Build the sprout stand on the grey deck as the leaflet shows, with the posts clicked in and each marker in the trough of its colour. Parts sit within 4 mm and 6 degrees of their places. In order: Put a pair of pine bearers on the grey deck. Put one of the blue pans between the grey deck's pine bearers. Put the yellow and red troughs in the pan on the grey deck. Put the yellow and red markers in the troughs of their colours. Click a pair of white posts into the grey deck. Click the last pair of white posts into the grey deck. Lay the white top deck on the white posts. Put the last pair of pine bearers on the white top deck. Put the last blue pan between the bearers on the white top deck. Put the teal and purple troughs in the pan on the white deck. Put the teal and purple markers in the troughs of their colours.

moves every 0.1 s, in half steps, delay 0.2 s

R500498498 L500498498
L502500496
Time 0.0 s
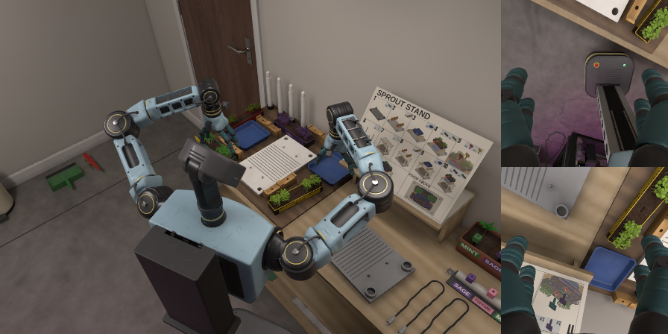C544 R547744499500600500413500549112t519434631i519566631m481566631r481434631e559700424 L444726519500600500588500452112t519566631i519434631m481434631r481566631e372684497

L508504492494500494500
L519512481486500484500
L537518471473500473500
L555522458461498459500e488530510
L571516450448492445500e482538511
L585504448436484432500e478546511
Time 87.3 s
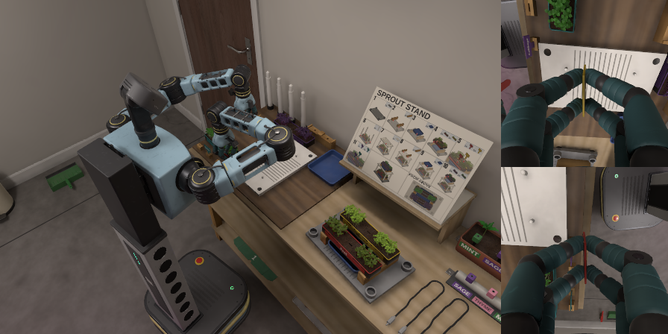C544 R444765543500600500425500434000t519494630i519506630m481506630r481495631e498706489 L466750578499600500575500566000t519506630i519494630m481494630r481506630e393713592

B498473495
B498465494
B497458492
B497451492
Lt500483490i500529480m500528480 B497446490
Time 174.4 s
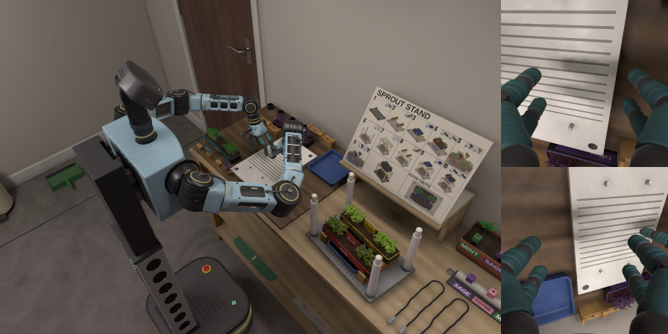C544 R503778541485596525443471577088t518448631i519552631m481552631r481448631e495729454 L480792581515597481441524577088t518552631i519448631m481448631r481552631e396725586

R495552540
R499538528496498498500
R498522516
hold
hold
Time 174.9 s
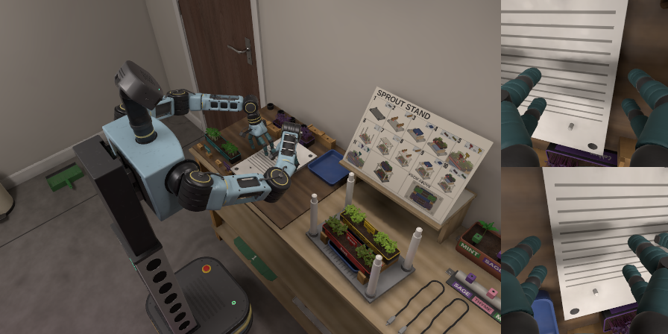C544 R502791552485597519441475577088t518448631i519552631m481552631r481448631e488730468 L480792581515597481441524577088t518552631i519448631m481448631r481552631e396725586

hold
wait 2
R500500498
R502498498 L500498496
hold
R500498496
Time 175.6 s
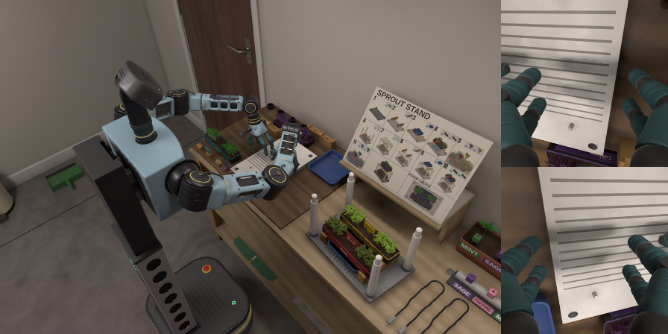C544 R502792552485597519440476577088t518448631i519552631m481552631r481448631e488730468 L480792581515597481441524577088t518552631i519448631m481448631r481552631e396725586

L498498498
hold
hold
R498516500502502500500 L500516496
R496534502 L504534494
R496546502 L504546494500502500500
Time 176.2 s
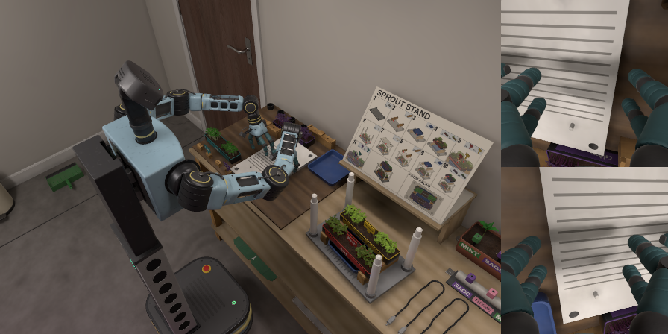C544 R502792552485597519440476577088t518448631i519552631m481552631r481448631e488730468 L480792581515597481441524577088t518552631i519448631m481448631r481552631e396725586

R496544500 L504544494
R494530504 L504530494
R490514506 L506514490500500498500
R488504508 L508504488
R488500508 L508500486
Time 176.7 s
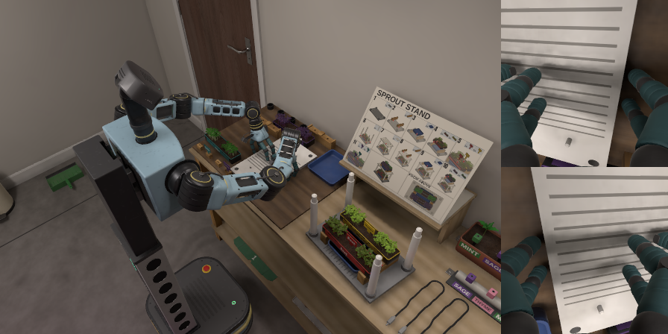C544 R502800553485597520441475577088t518448631i519552631m481552631r481448631e485733470 L481800580514597480441524577088t518552631i519448631m481448631r481552631e399728583

R488500510 L508500484
R488500510 L508498484
R490498508r500503501 Lt500497500
Rt501504501r500505501 Lr500495501
R492490506i500500499m500500499 L504490490t501494501
